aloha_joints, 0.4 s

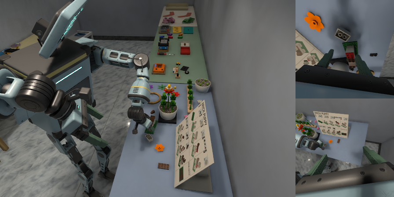R joints -16 142 35 88 -31 55 -24, 529 -245 1323, 40 41 -82, 71 -70 0, 110. L joints 98 20 -122 94 -108 81 -22, 452 187 867, 13 43 -89, -97 24 -2, 68. Torso joints 506. Base. Camera 855 -510 1753, -39 67 -63, 88 47 -3
[1.714, 0.344, -2.133, 1.640, -1.885, 1.413, -0.392, 0.62, -0.281, 2.480, 0.603, 1.543, -0.542, 0.966, -0.425, 1.00, 0.506, 0.000, 0.000, 0.000]

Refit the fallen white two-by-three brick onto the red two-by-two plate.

[1.699, 0.176, -2.242, 1.584, -1.994, 1.473, -0.402, 0.62, -0.282, 2.480, 0.603, 1.542, -0.542, 0.966, -0.426, 1.00, 0.506, 0.000, 0.000, 0.000]
